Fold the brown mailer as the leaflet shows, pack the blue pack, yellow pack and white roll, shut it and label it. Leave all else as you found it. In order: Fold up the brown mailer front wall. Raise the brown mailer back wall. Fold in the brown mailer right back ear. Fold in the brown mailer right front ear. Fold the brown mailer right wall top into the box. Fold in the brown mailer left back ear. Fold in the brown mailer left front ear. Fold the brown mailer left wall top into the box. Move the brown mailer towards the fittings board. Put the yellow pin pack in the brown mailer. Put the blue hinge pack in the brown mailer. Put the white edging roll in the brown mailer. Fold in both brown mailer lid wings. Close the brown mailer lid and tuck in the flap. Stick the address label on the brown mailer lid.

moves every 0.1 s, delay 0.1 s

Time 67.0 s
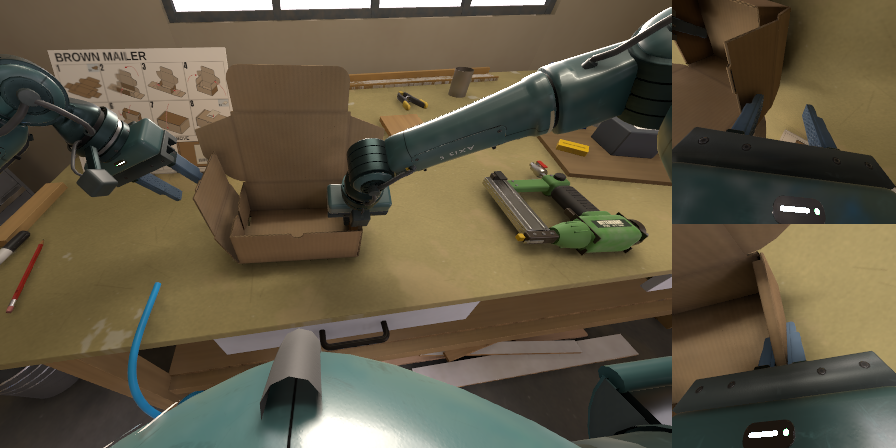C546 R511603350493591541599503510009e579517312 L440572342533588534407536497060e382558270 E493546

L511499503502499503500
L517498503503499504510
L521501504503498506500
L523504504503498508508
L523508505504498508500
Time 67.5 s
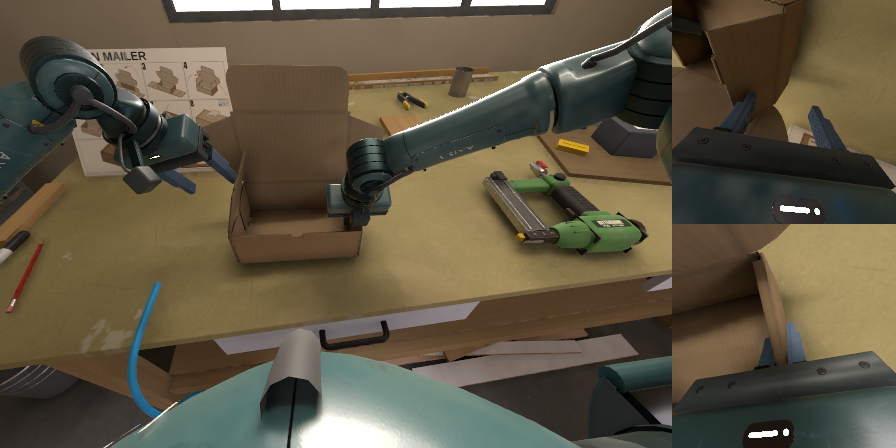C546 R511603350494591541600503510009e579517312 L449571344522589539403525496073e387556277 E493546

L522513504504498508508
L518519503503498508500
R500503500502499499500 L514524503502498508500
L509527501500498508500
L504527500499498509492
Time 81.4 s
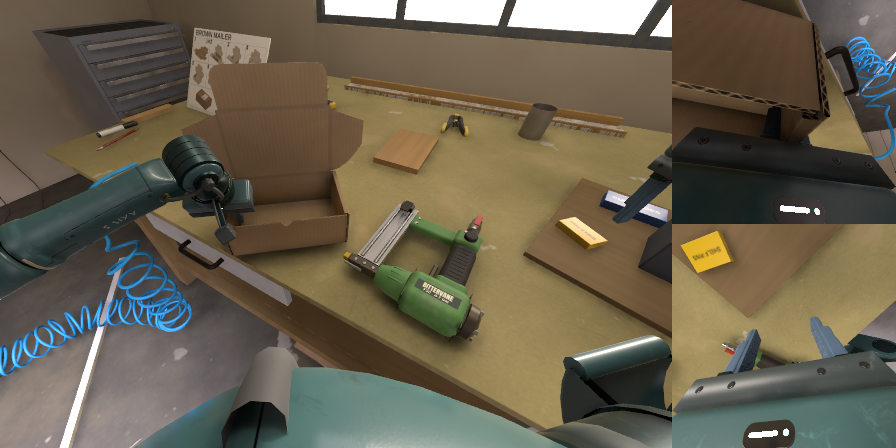C544 R608568313498600499525499403070e634545250 L443598351489590543402499478009e395561275 E485544

hold
hold
hold
hold
hold
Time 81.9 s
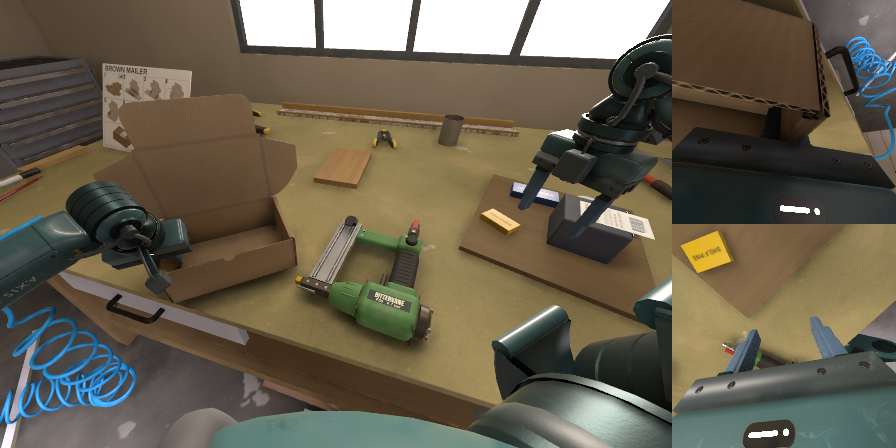C540 R590570332499600499543499410070e627546274 L420599336481590540408499460009e388562253 E474540

hold
R502503505500506500500 L503503501
R504506512500513500500e500492502 L507507503500500499500
R507510522500524501500e500487505 L510510504
R509513530500533501500e498489510 L510510504
R511517536500541501500 L507507503
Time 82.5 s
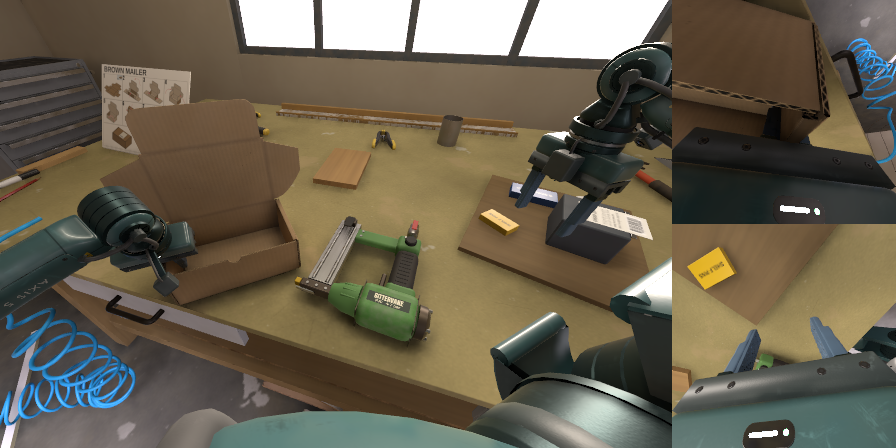C540 R592572337498600499525499403070e627544275 L423602337482590540408499460009e390564255 E474540

R512518539500546500500 L503503502500500499517
R513519541500548500500 L501501501500500500500
R513519541501548501500
R512518539501545501500
R511516535500540500500 L500500499
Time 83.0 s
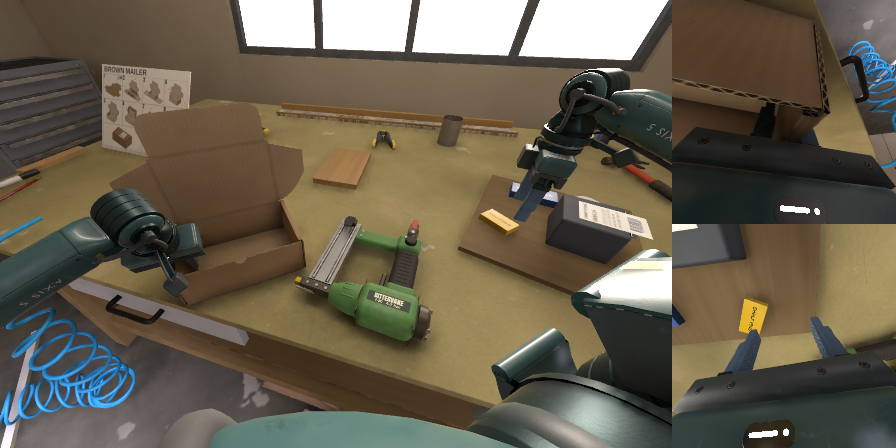C540 R598581355498600500453499412070e624541286 L425604338483590540408500460024e391565256 E474540

R508513528500531500500 L502491494
R506509519501521500500 L505479488
R504504509501511500500 L507464482
L508456479
L506459483
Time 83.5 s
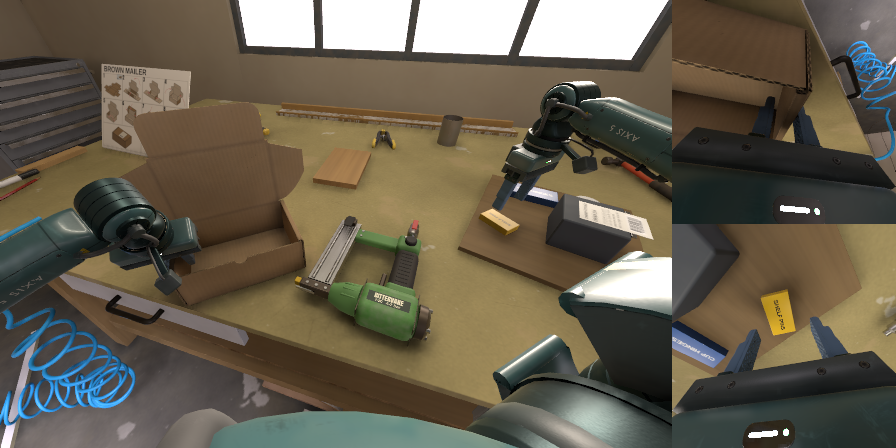C540 R602588370498600503411500454070e620541295 L427595334482590540408500460026e389561255 E474540

L500467489499497498500
L486475492497490492500
L473481491495482486500
L462486490492474481500e488492485
L457487490490469477500e488491484
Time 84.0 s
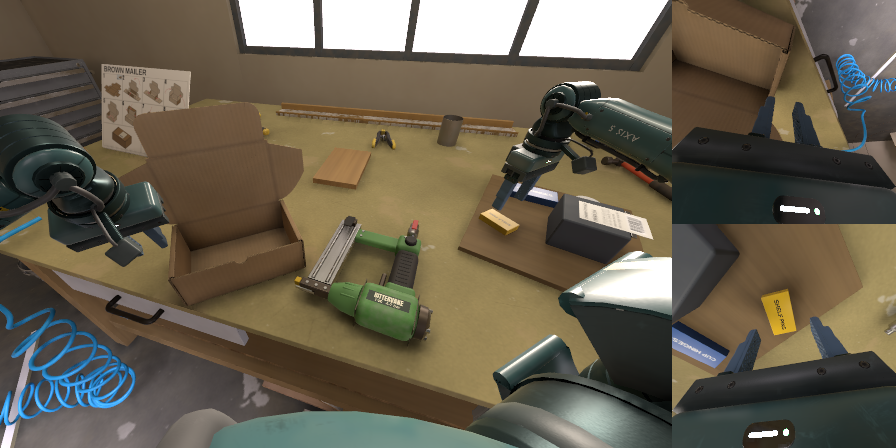C540 R602588370498600503411500454070e620541295 L422578327487593535415508447026e386554253 E474540

L459487493490466475500e490488487
L465486497490466474504e493485492
R500500501 L477484505491469475500e499487501
L488480514492470477500
L495477524491469477500
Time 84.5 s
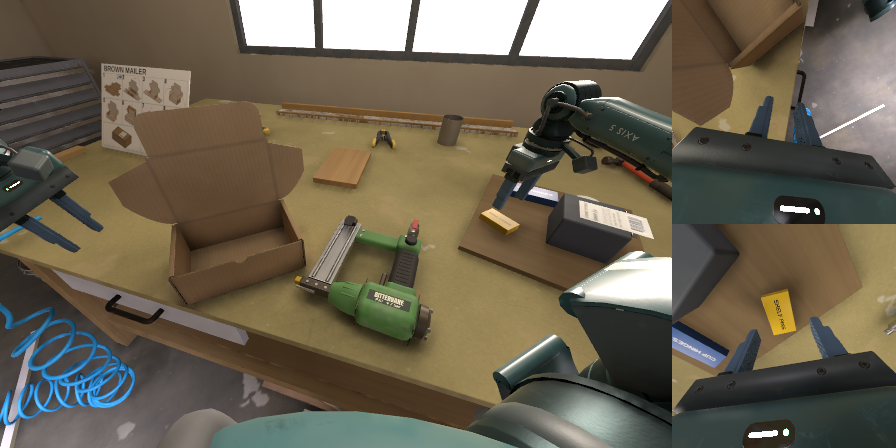C540 R602588370498600503411500454070e620541295 L404571324514597518463522410030e381547248 E474540

L497474531490467475500
L498475533491468476500
L499478531492472480500
L499485522495481487500
L499492512497489493500
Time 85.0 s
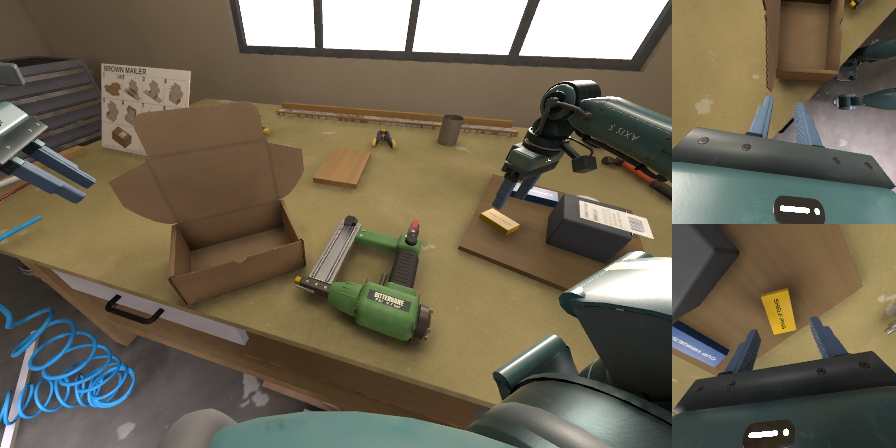C540 R602588370498600503411500454070e620541295 L402557340548586520531505405030e392539261 E474540

L499497505
hold
hold
hold
hold
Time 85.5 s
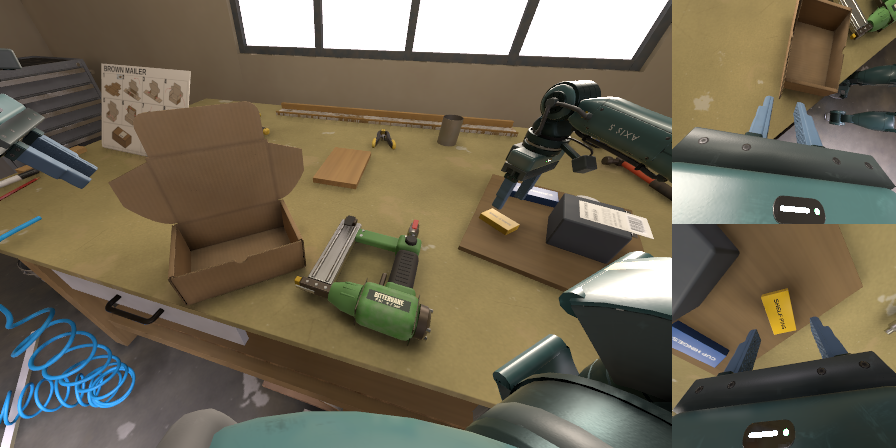C540 R602588370498600503411500454070e619541295 L402555343551583522540500408030e394536264 E474540

hold
R502510501
R503520502500500500495
R504527502
R503529501500500500495
R502526501
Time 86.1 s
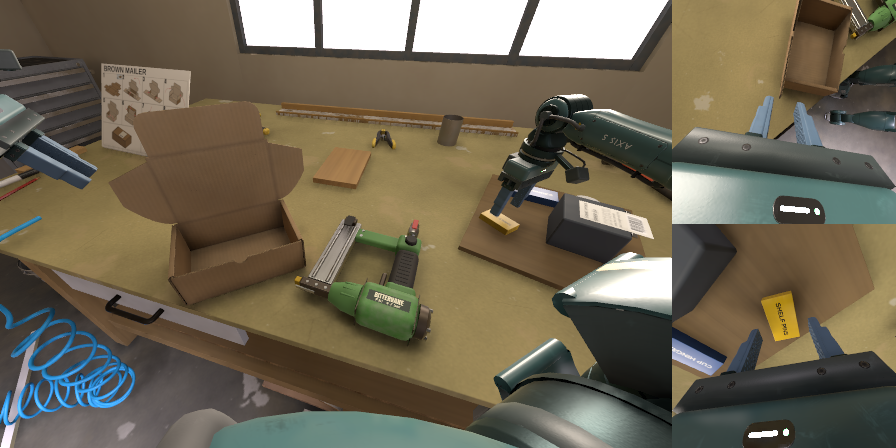C540 R603595371498600503411500454065e620542295 L402555343551583522540500408030e394537264 E474540

R500519501
R499510500
R500503500500500500481
hold
R500500500
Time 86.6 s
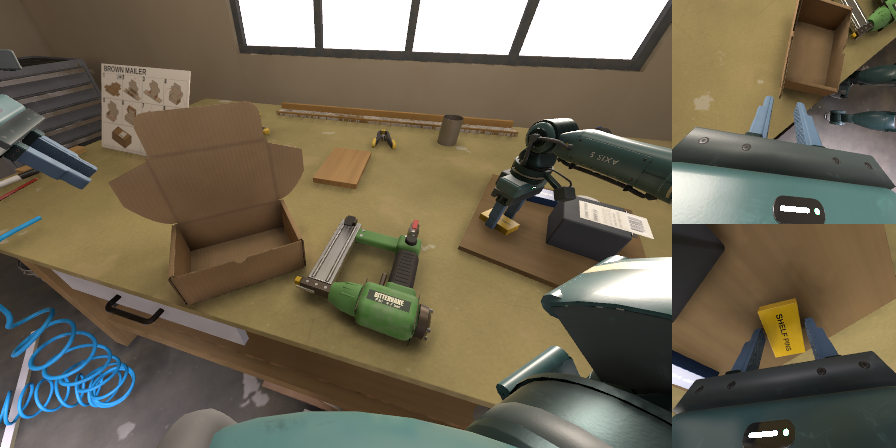C540 R604604371498600503412500453057e619542295 L402555343551583522540500408030e394537264 E474540

hold
R500499500
R500489500500500500496
R500477500
R500473499
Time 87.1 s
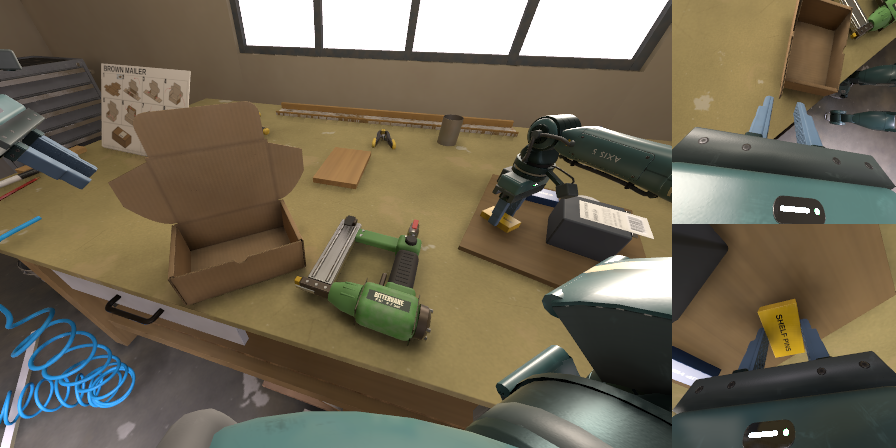C540 R604602371498600503412500453044e619542295 L402555343551583522540500408030e394537264 E474540

R500476499
R500486500500500500500
hold
hold
hold
R491494498500496500500
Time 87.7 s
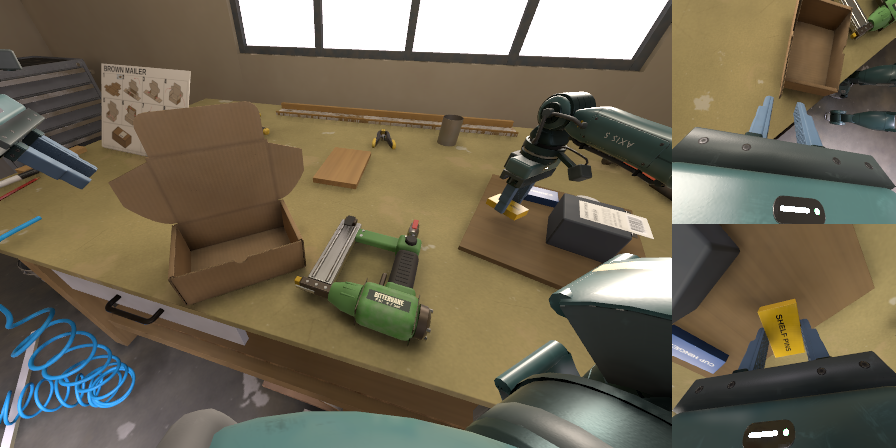C540 R604593371498600503411500454044e619541295 L402555343551583522540500408030e394537264 E474540

R479487495500490500500
R464478492500483500500
R451472489500478500500
R441469487500473500500
R437471487500471500500e486495520
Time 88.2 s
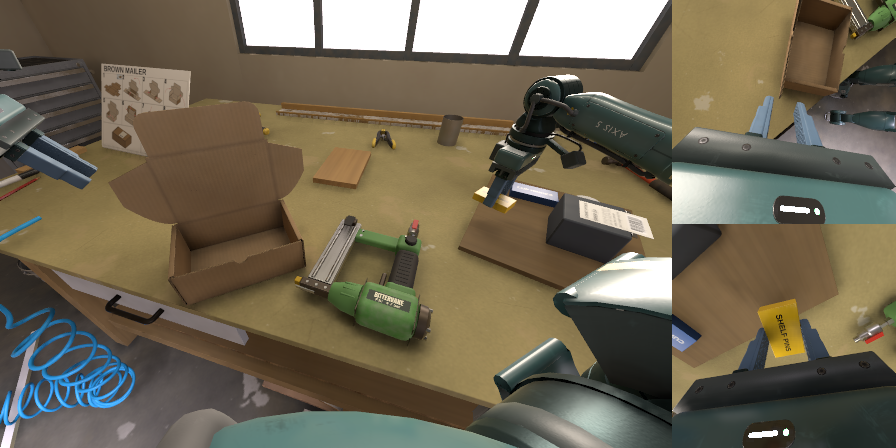C540 R589584368498600503424500435044e618541297 L402555343551583522540500408030e394537264 E474540

R437479489500472500500e483493523 Le500499499
R438487491500474500500
R438493495500474500500
R437497498500473500500
R435499500500472500500
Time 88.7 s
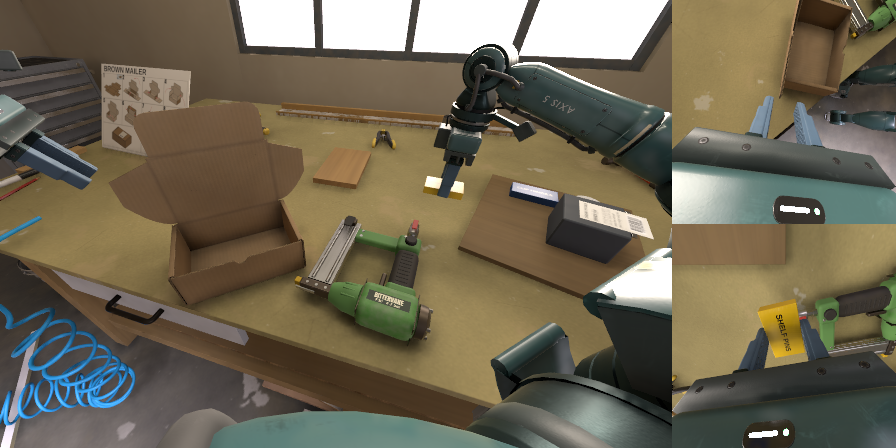C540 R555574363497600501467500406044e608539310 L402555343551583522540500408030e394536264 E474540

R434499501500473500500
R434499498500476500500e458493528
R435499494500479501500
R436499489500482501500
R436502486500485500500
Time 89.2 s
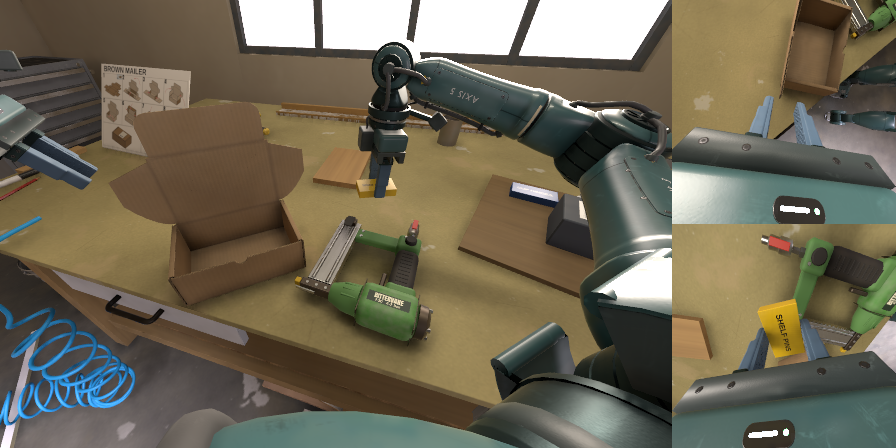C540 R520574362497600499513500401044e586536327 L402555343551583522540500408030e394536264 E474540

R436503484501487500500
R437504483501489500500
R440505484500492501500
R444506485500494501500
R452510487
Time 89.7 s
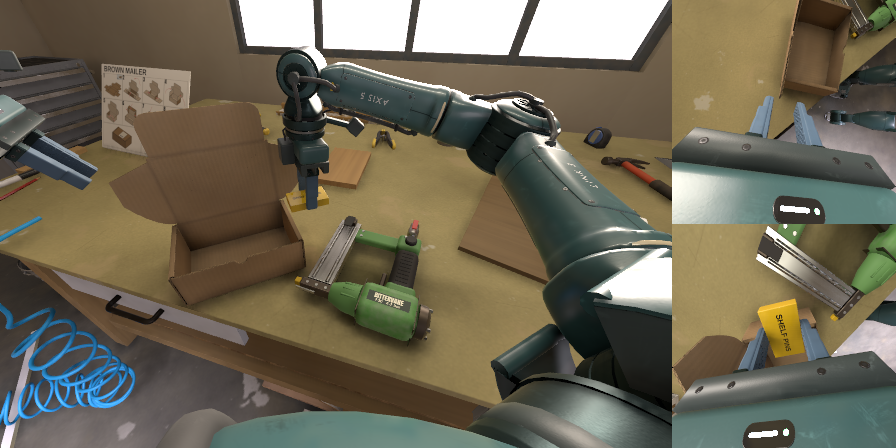C540 R489576354497600499535500406044e559535335 L402555343551583522540500408030e394536264 E474540

R462515489500498500500
R477522494
R489528497 L500500500
R496533499
R498535499
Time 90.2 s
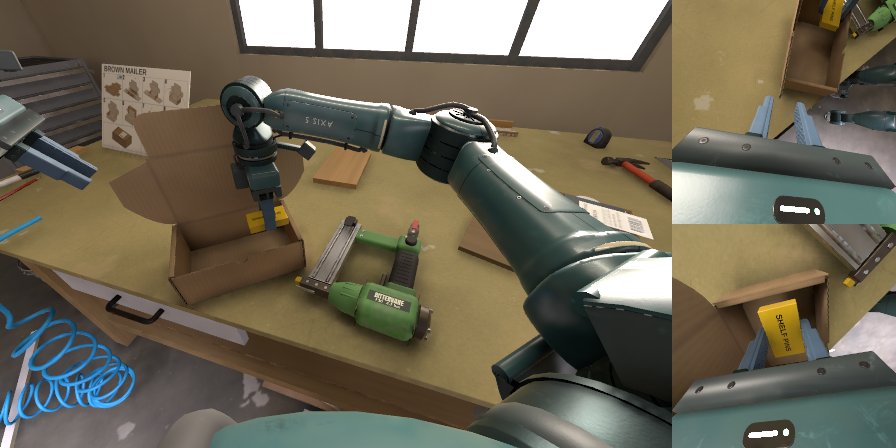C540 R468586349497600498539499408044e544539335 L402555343551583522540500408030e394536264 E474540

R499531499
R500526500
R500521500
R500518501
R500513500
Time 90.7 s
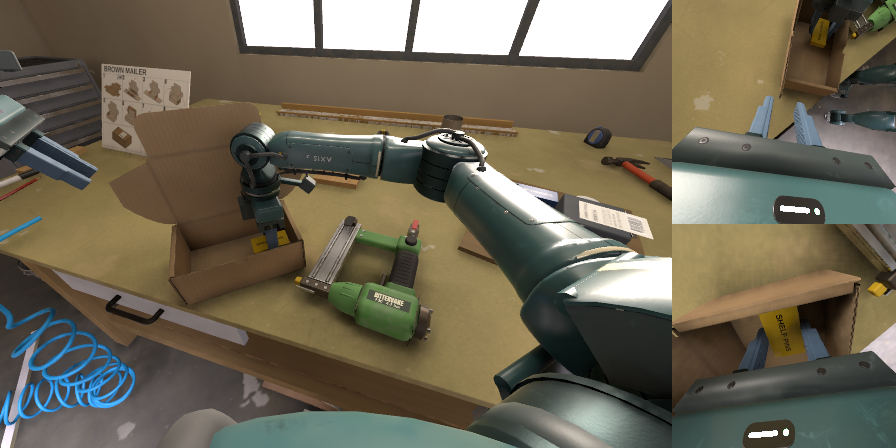C540 R468602348497600498540500408044e544547335 L402555343551583522540500408030e394536264 E474540

R500509500
R500505500
R500502500500500500516
hold
hold
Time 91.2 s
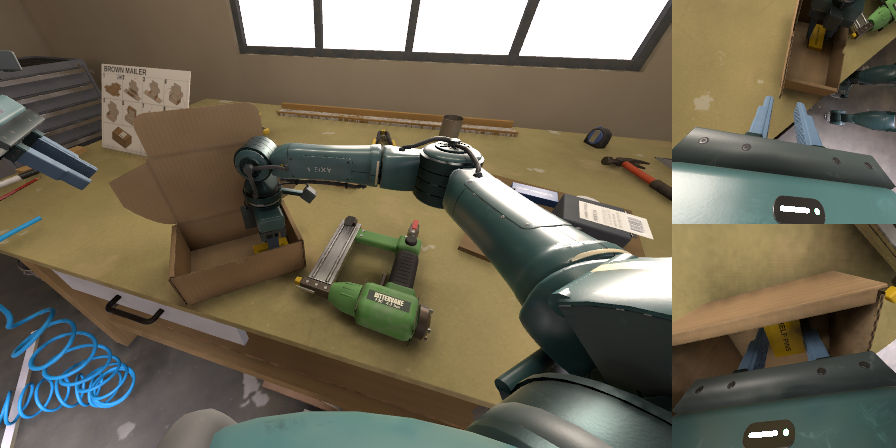C540 R468606348497600498540500408047e544549334 L402555343551583522540500408030e394536264 E474540

hold
hold
hold
R500488500
R500475500
R501461500
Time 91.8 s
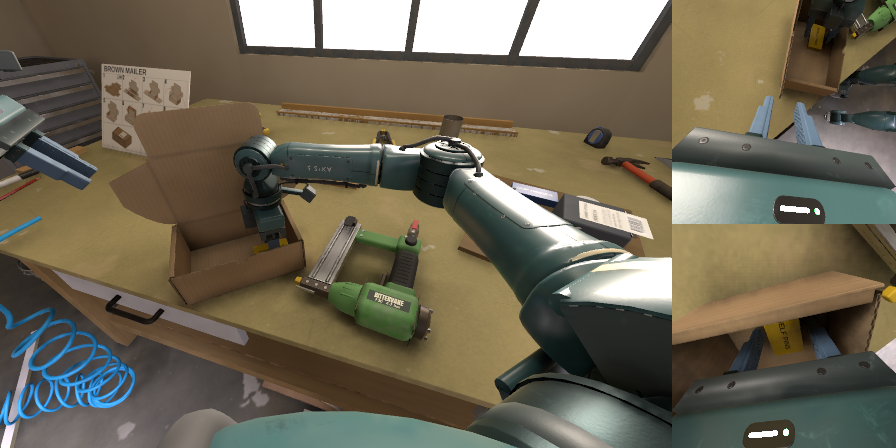C540 R468606348497600498540500408060e544548334 L402555343551583522540500408030e394537264 E474540

R502452500
R504452501e501475500
R510458502500501501500e509478500
R532467508499505502500e531486501
R554474514498510504500e556494499
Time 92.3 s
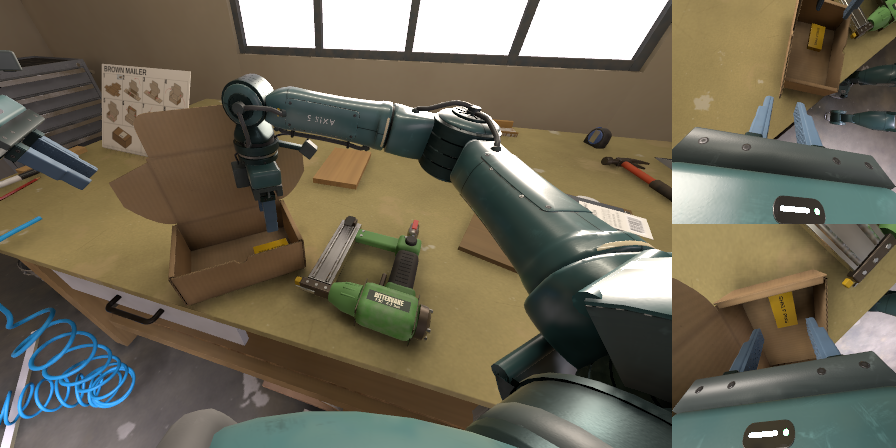C540 R470581349496600498539500408060e545537335 L402555343551583522540500408030e394537264 E474540

R563482516498517507500e566501495
R561488515498524510500e569503488
R559492514499533513500
R559494516500541514500
R560495517501542513500
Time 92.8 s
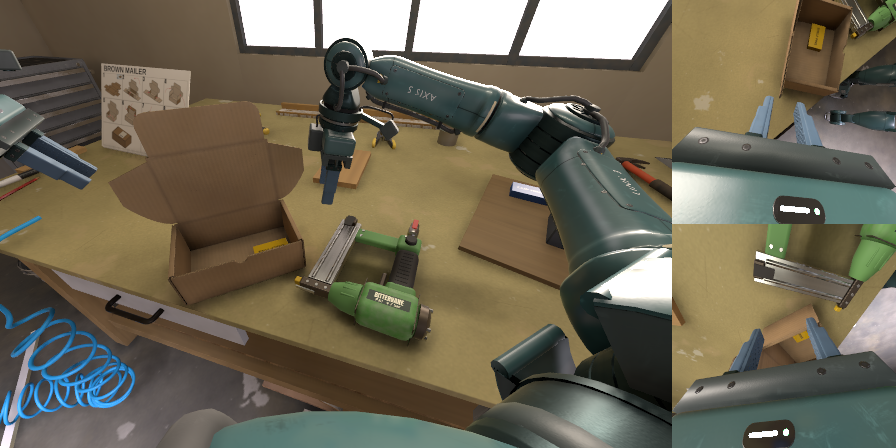C540 R501571357480598501502501400060e580536330 L402555343551583522540500408030e394536264 E474540

R561497518502540511500
R562500519504536509500
R564501519506533507500
R565503519507531505500
R565503519508530505500
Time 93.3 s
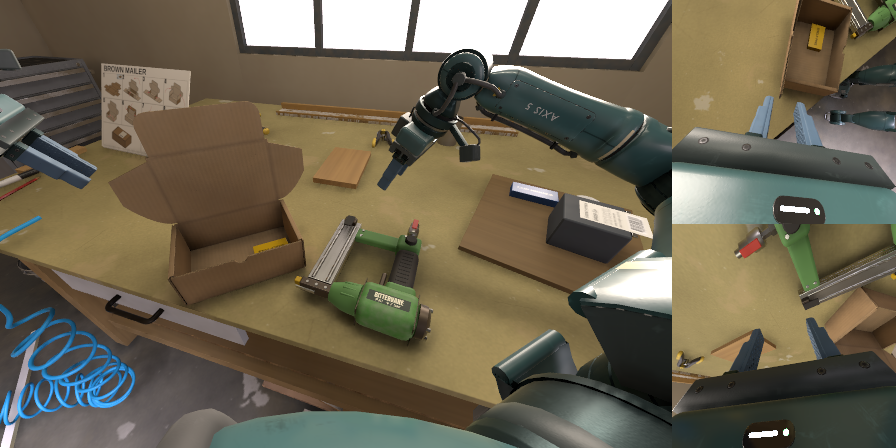C540 R531570365470592524440501420060e610540309 L402555343551583522540500408030e394536264 E474540

R565504520508529505500
R565505520507529505500
R563506521506527504500
R562506523505526504491
R562507526503524504500
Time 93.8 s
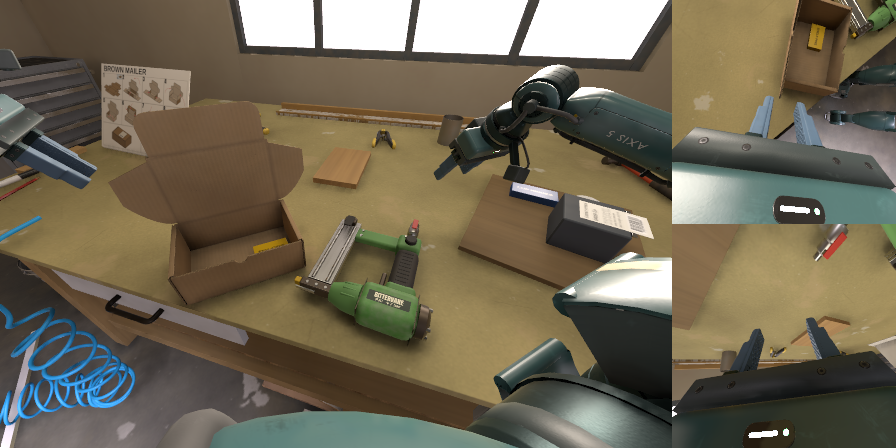C540 R566572376482585550407502464060e623540289 L402555343551583522540500408030e394536264 E474540

R563509528502523503479
R566512533501524502500
R569514537500526501483
R568516539499526500500
R566516539500525499483
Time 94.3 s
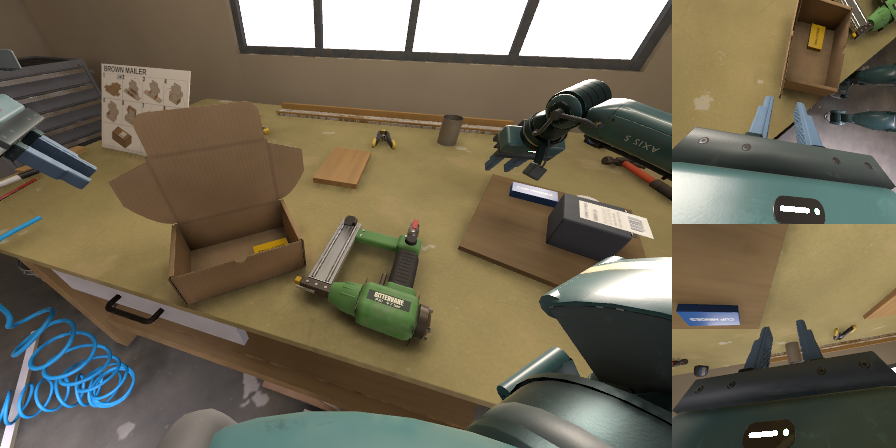C540 R605578393506582557401497515030e622540289 L402555343551583522540500408030e394536264 E474540

R559515536500522498500e479505537
R551513532499519498483e474502538 Le500499499
R537509525499514499500
R524505517500510499500
R511503509
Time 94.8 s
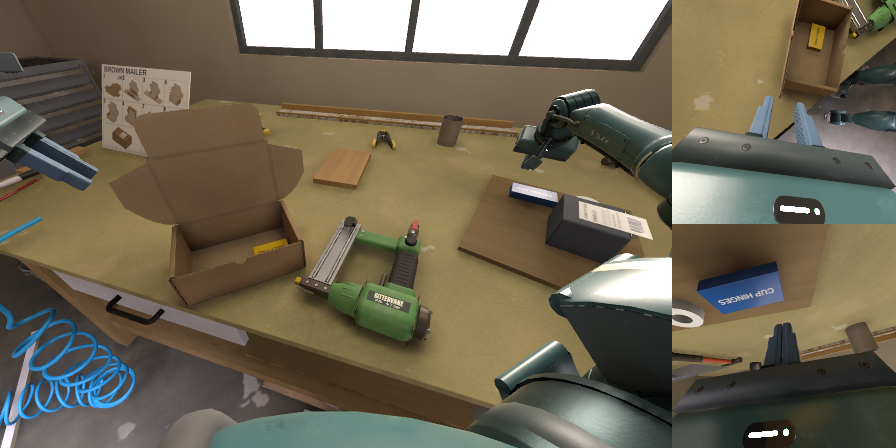C540 R635586410528582549414499550000e611543308 L402555343551583522540500408030e394537263 E474540

hold
R499500501
hold
R500502501
R501509504
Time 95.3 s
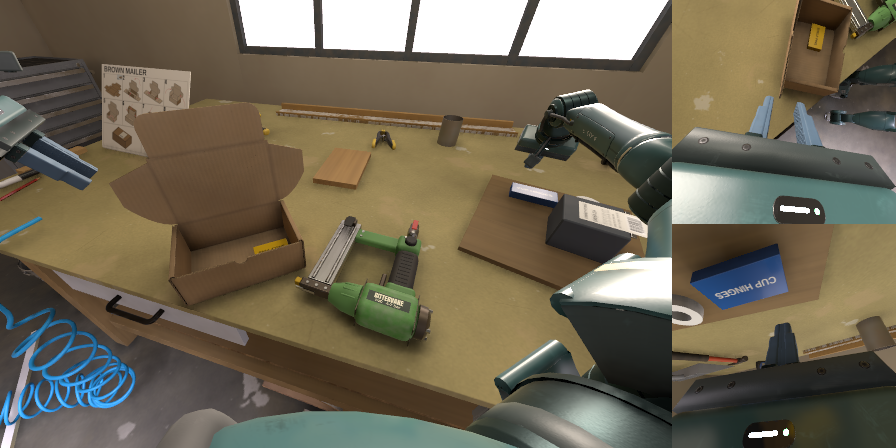C540 R638587412531582548416500554000e608543311 L402555343551583522540500408030e394537264 E474540

R503519507
R503526507
R501529505
R500525502
R499518500
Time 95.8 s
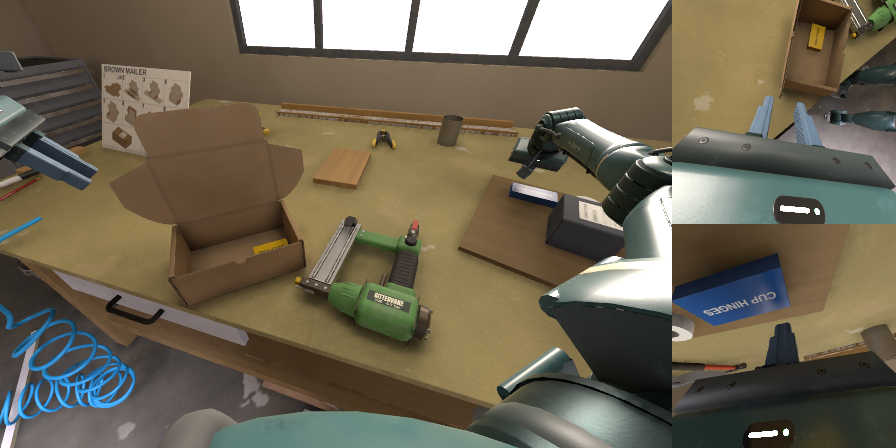C540 R639596414530582548416500554000e603547315 L402555343551583522540500408030e394537264 E474540

R493509495
R486503489
R479501482
R474501478
R472501477
